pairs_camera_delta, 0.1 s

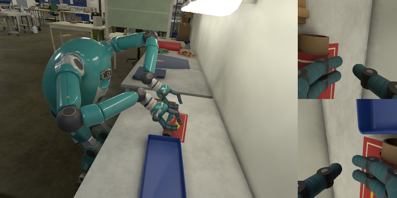R 134 122 807, 78 61 16, -61 65 46, 14, tips 0 -16 145, 12 15 147, -12 14 146. L 170 28 990, 77 61 16, 61 -65 -45, 15, tips 0 16 146, 12 -15 147, -12 -16 147. Base. Camera 554, 8 -88 -47

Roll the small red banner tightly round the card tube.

R: position x=-5 y=-5 z=-3 rotation rx=-0.3 ry=+3.1 rz=+1.7 grip=+1 thumb thumb_x=+0 thumb_y=-1 thumb_z=+0 index index_x=+0 index_y=+1 index_z=+0 middle middle_x=+0 middle_y=+1 middle_z=+0 | L: position x=+8 y=-2 z=-5 rotation rx=-0.2 ry=+3.2 rz=+1.5 grip=+1 thumb thumb_x=+0 thumb_y=+0 thumb_z=+0 index index_x=+0 index_y=+0 index_z=+0 middle middle_x=+0 middle_y=-1 middle_z=+0 | base forward=+0 left=+0 turn_left=+0.0
